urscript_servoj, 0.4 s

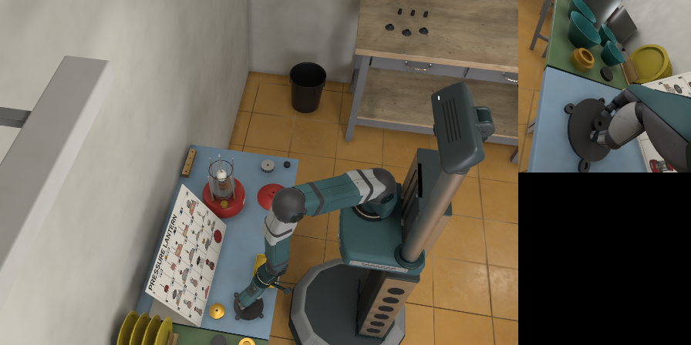R joints -36 64 118 -39 -13, 431 276 22, 10 -10 -99, 69 72 0, 18, tips 15 23 124, 15 70 126, 6 43 74. Torso joints 785. Base. Camera 280 920 1763, 10 -57 -81, -99 -16 0
servoj([-0.6252, 1.1094, 2.0585, -0.6840, -0.2302])
rq_move(206)
set_thumb([0.015, 0.023, 0.124])
set_index([0.015, 0.070, 0.126])
set_middle([0.006, 0.043, 0.074])
set_torso([0.785])
set_base([0.000, 0.000, 0.0000])

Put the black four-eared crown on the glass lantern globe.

servoj([-0.6254, 1.1128, 2.0555, -0.6840, -0.2299])
rq_move(230)
set_thumb([0.015, 0.029, 0.124])
set_index([0.015, 0.064, 0.126])
set_middle([0.006, 0.043, 0.073])
set_base([0.000, 0.000, -0.0001])
